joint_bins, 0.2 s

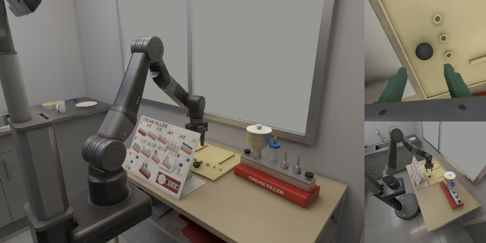R joints -10 43 86 -1 51 -67, 570 22 135, 0 -1 -100, 97 -22 0, 56. Torso joints 545. Base. Camera -298 -807 665, 65 70 -32, 73 -69 -2

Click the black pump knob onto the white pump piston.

127 144 131 129 110 129 129 128 128 128 128
